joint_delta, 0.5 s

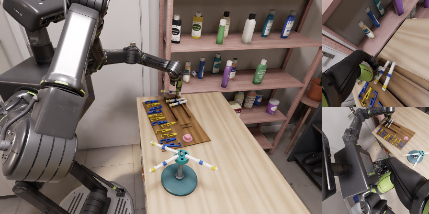R joints 114 38 -56 107 -25 99 -111, 172 -90 528, -82 1 -57, 42 68 -60, 49, tips 15 15 124, 21 79 125, 4 79 125, -12 80 122, -27 82 110. L joints 54 63 -58 99 39 -106 109, 464 466 112, 0 1 -100, -10 -99 -1, 6, tips 15 -36 124, 23 -58 125, 7 -57 125, -9 -40 58, -21 -40 52. Torso joints 464. Base. Camera 488 -596 759, -9 80 -59, 99 13 2

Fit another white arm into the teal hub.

R501499500499500500500501t500500500i500500500m500500500r500500500l500500500 L538476470626491498421494t502486496i499506498m499508497r499499499l500498498 B500500500
